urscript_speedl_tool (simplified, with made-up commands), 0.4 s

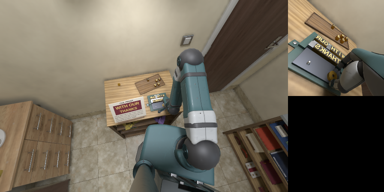R 171 916 376, 0 100 0, -3 0 100, 7, tips 10 32 123, 16 63 125, 7 45 63. Base. Head 14 63. Camera 950, 0 89 45, 100 0 0

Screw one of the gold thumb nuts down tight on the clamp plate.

speedl(in_tool([-0.003, -0.001, -0.001, -0.04, 0.28, 0.42]), a=5)
rq_move(255)
set_thumb([0.003, 0.001, -0.003])
set_index([0.000, 0.000, 0.000])
set_middle([0.000, 0.000, 0.000])
set_base([0.000, 0.000, 0.000])
set_head([0.00, 0.00])
